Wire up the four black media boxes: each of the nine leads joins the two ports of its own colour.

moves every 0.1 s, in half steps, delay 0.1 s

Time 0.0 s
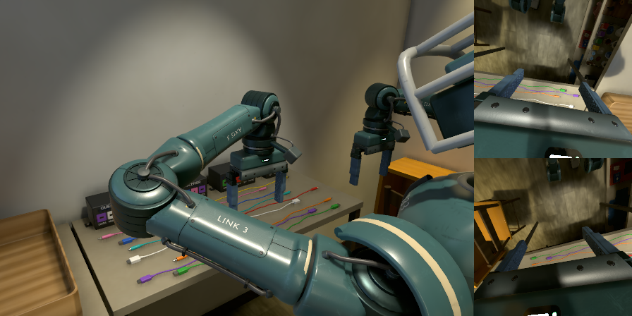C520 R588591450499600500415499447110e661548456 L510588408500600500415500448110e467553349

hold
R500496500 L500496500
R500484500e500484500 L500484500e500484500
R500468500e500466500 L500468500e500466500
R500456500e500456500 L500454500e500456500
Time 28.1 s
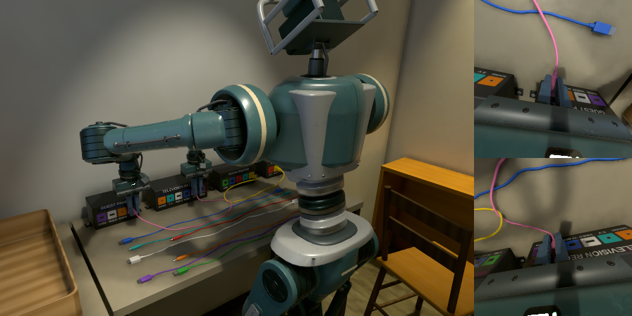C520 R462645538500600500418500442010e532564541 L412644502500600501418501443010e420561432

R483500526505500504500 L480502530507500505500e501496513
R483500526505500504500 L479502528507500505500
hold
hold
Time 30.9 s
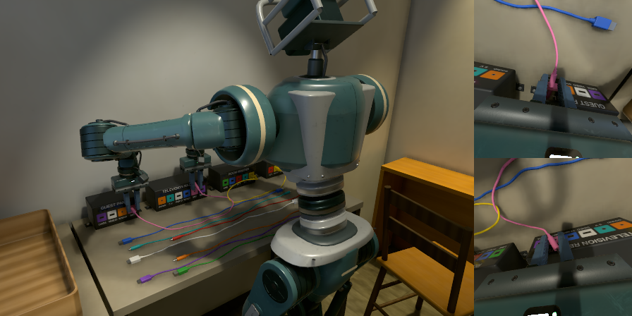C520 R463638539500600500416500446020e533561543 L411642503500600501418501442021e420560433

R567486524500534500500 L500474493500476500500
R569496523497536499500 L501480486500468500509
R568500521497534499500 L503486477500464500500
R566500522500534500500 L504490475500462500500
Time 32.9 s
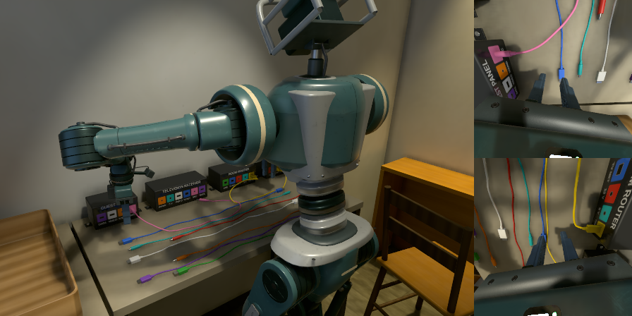C520 R535636563500600500425500566030e600548570 L413638477500600500536500407030e422555408

R564514518500532500500 L504506475500466500500
R554512517500526500500 L504506479500470500500
R531508510500516500500 L502504487500482500500
hold
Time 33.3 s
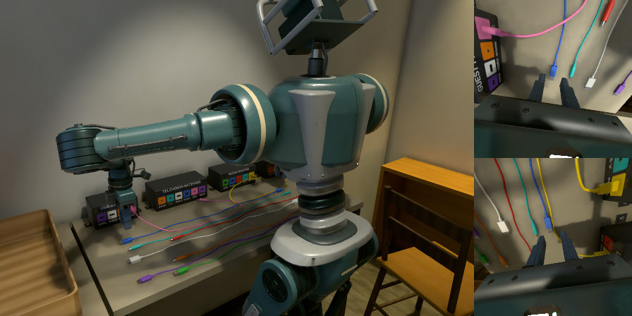C520 R548639567499600500441500581030e613549567 L414639472500600500557500418030e423555403

R500500500
hold
R504502502499498498470 L500504500500500500497
R525506507 L501522502
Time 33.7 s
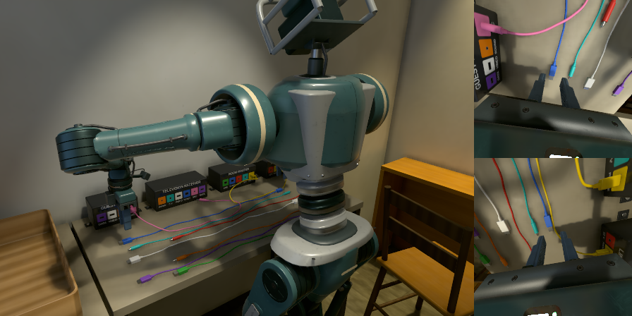C520 R548639567499600500442500581030e614549567 L414639472500600500558500418030e423555403

R542512508500498500500 L502540503
R531524505 L504546502
R511536503 L502544499
R501542502 L499538498
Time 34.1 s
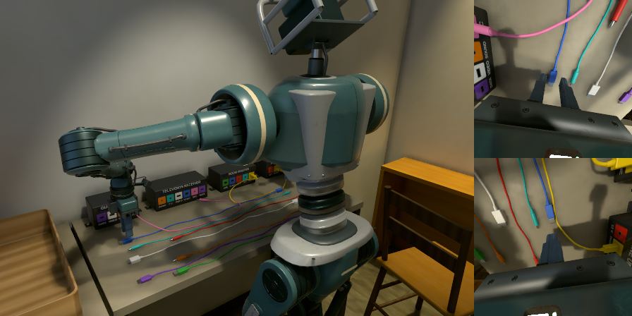C520 R554643568500600499441500581000e619550565 L415647472500600500558500419027e423557405

R500540500 L500530500
R500534500 L500522500
R500526500 L500516500
R500518500
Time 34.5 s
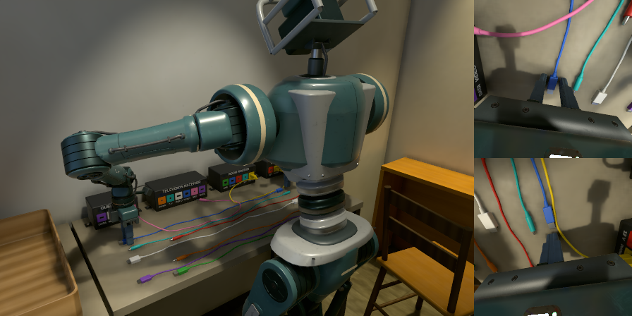C520 R554651569500600499441500581000e616554566 L415654472500600500558500419027e422559408

R500512500500500500521e490500503
R497506502 L500504500
R496502505
R495500503
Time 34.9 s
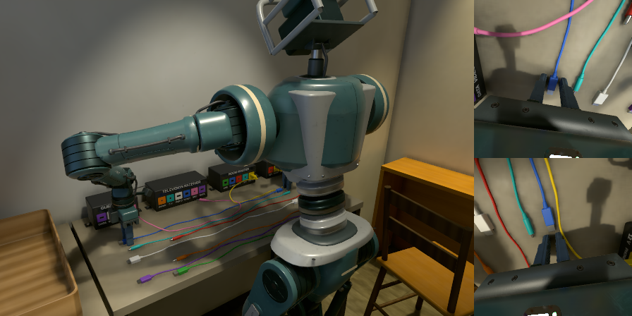C520 R554653569500600499441500581016e614554566 L414654472500600501558500419027e422560408

R493500500
R483500491
R477500484
R472500479
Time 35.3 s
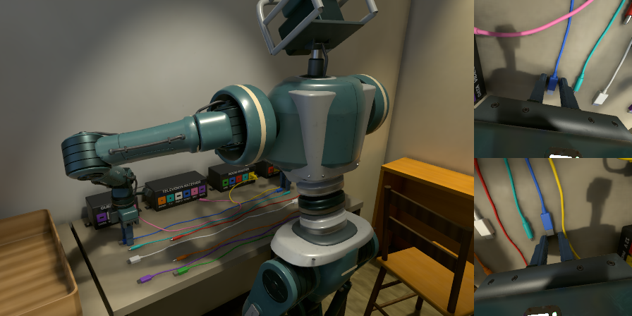C520 R551653568500600499441500581021e612555567 L414654472500600501558500419027e422560408

R472500479
R470500480
R474500483
R484502488
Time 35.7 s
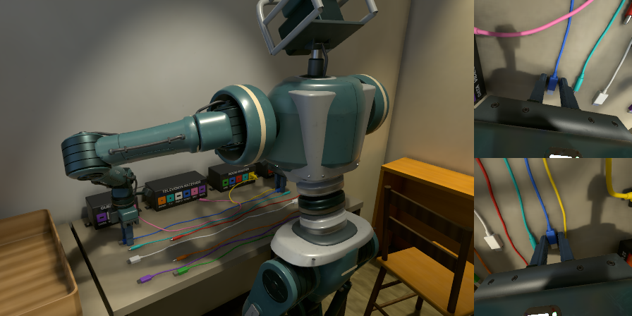C520 R545653563500600499441501581021e607556568 L414654472500600501558500419027e422560408

R494504497
R498504501
hold
R500502500500500500479 L501504502498500501473
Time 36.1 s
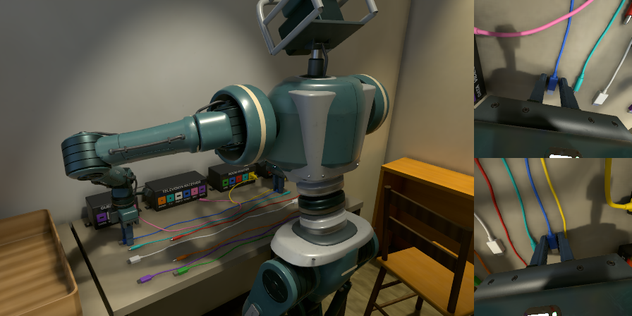C520 R544654562500600499441500581021e605556568 L414654472500600501558500419027e422560408

hold
hold
L500504500
hold
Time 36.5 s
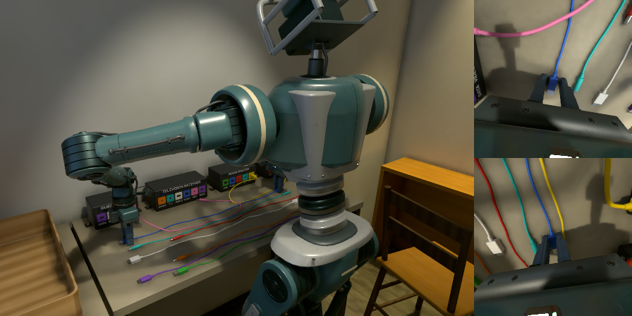C520 R544654562500600500441500581014e605556568 L414654472499600500558500419026e422560408

hold
hold
hold
hold
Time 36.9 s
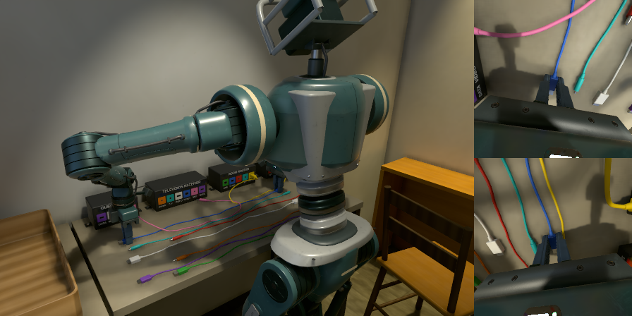C520 R544654562500600500441500581014e605556568 L414654473499600500558500419014e422560408

hold
R502484499500498500500 L502478499500506500500
R502464499500494500500 L502450499500514500500e502478483
R498452501500480500500 L503432505500524500500e502474483
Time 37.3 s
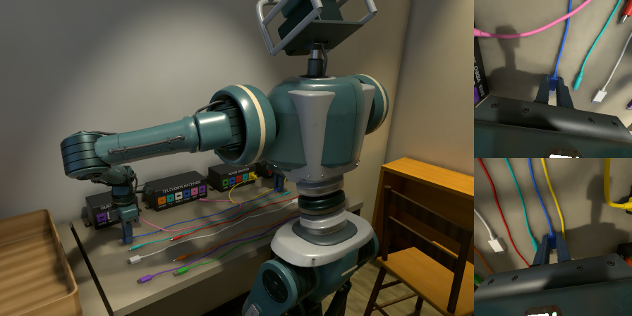C520 R544653562500600499440500580014e606556568 L415652472500600500557500418014e422559407

R498452501500468500500 L507434508499532498500e501476486
R493454500500464500500 L518444519499536498500e499486498
R487456498500462500500 L529454534500538500500
R479460496499462498500 L540468544500538500500
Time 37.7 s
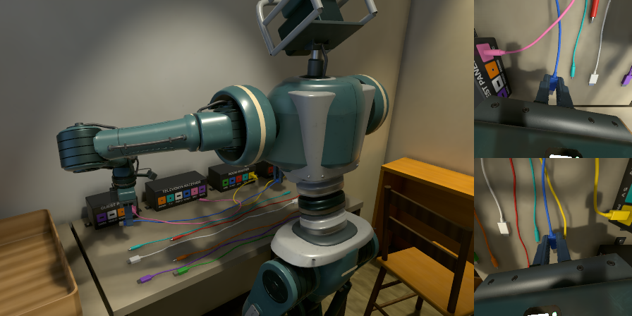C520 R543641562500600500423500564014e608551568 L417637476500600500534500406014e423555405

R469468495500462500500e475478505 L543482549500536500500
R460474495500462500500 L546492552500536500500
R457484493500462500500 L546498552500536500500
R454490492500462500500 L546502552502536499500
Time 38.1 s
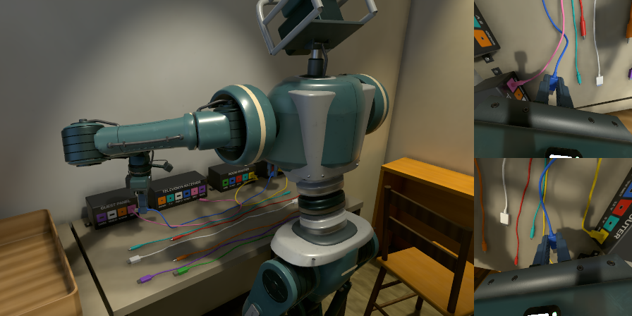C520 R537635561500600500409500542014e603546569 L426633485499600500510500400014e420555413

R453496490500462500500 L546502552502536499500
R454498492500464500500 L546502552500536500500
R454500492500464500500 L546502552500536500500
R454502492498462501500 L546502552500536500500
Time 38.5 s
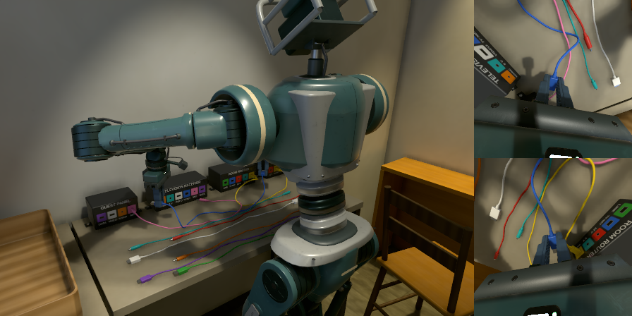C520 R527634559500600500401500515014e593546570 L436634496499600500482500402014e419557425

R454502492498462501500 L545502550500536500500e506500566
R451504491500462500500 L546502552502536499500
R452504493500462500500 L545502553502536499500
R452506493501462502500 L546502552500536500500
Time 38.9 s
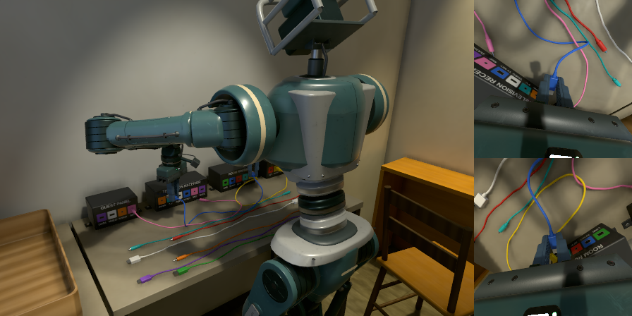C520 R516634557500600499402500482014e583547570 L447634509500600501453501412014e420557439

R453506495501462502500 L546502552500536500500
R455512498500462500500 L545506553500536500500
R458518504500464500500e457510490 L540512553500536500500
R469528514500470500500 L526522552502536499500
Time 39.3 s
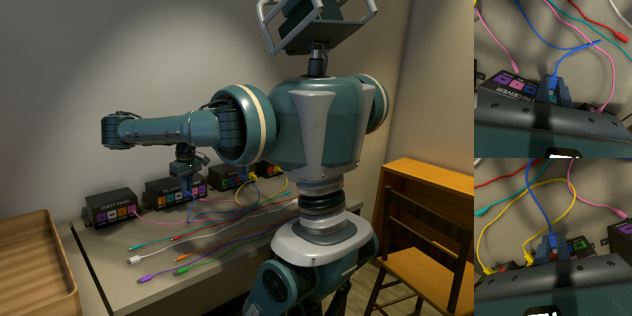C520 R506637556500600499411500455014e573550568 L457635520500600500430500428014e424559453

R481534518500476500500 L509534548502532499500
R492536514500486500500 L497540532500520500500
R495530507 L496538516
R499516503 L496524505
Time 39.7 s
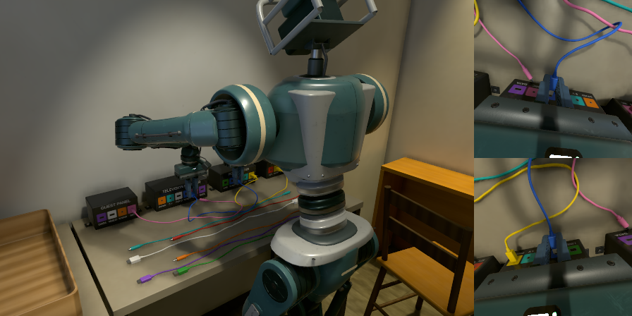C520 R502644559501600499418500442014e568554566 L458643529500600500418500443014e429563463

R500504500
hold
hold
hold
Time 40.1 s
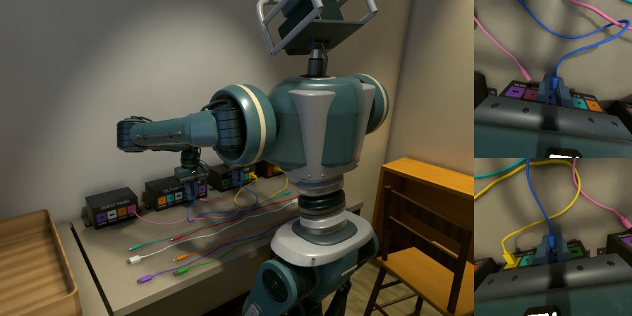C520 R502645560500600500418500443014e567555566 L458645529500600501418500443014e430565463

hold
hold
hold
R497500502 L498500504
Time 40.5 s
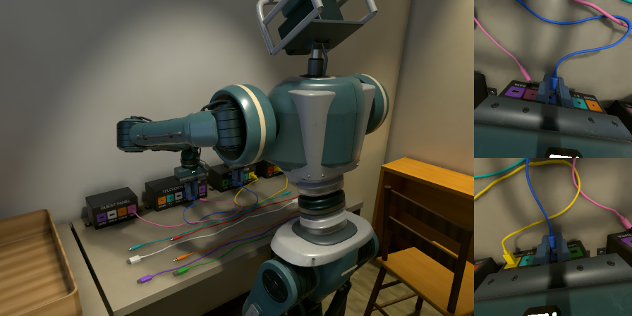C520 R502645560500600500418500443014e567555566 L458644529500600501418500443014e430565463

R495500503498500501500 L495500507
R494500506 L494500510
R493500508 L494500510
R493500508 L494500510
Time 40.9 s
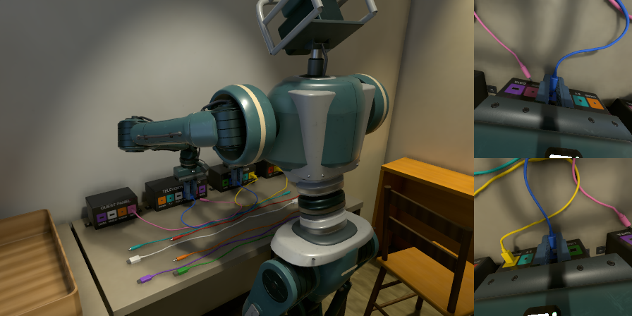C520 R501645560500600499418499443014e567555566 L457644531500600501418500443014e430565464

R493500511 L493500511
R489500518504500502500 L488500516503500501500
R485500522505500504500 L484502523505500504500
R481500527505500504500 L481502527506500506500
